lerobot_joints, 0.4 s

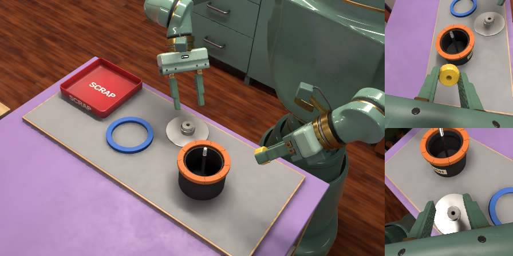R joints 49 51 -31 129 -134 93 -29, 465 -156 118, 34 55 -76, 85 -52 0, 47. L joints 123 49 -111 115 114 -43 157, 520 92 183, 32 -61 -72, -92 -2 -39, 32. Torso joints 275. Base. Camera 1065 325 847, -54 -42 -73, -66 75 6
{"right_j1.pos": 48.7, "right_j2.pos": 50.7, "right_j3.pos": -31.5, "right_j4.pos": 128.7, "right_j5.pos": -133.9, "right_j6.pos": 93.4, "right_j7.pos": -28.6, "right_grip.pos": 43, "left_j1.pos": 123.5, "left_j2.pos": 48.7, "left_j3.pos": -111.2, "left_j4.pos": 114.7, "left_j5.pos": 114.0, "left_j6.pos": -43.3, "left_j7.pos": 156.7, "left_grip.pos": 29, "t1.pos": 275.0, "forward.pos": 0.0, "left.pos": 0.0, "turn_left.pos": 0.0}

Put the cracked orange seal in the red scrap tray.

{"right_j1.pos": 63.8, "right_j2.pos": 39.5, "right_j3.pos": -38.3, "right_j4.pos": 116.5, "right_j5.pos": -137.9, "right_j6.pos": 99.9, "right_j7.pos": -29.7, "right_grip.pos": 29, "left_j1.pos": 123.3, "left_j2.pos": 48.7, "left_j3.pos": -111.2, "left_j4.pos": 114.7, "left_j5.pos": 114.0, "left_j6.pos": -43.2, "left_j7.pos": 156.7, "left_grip.pos": 20, "t1.pos": 276.0, "forward.pos": 0.0, "left.pos": -0.1, "turn_left.pos": 0.0}
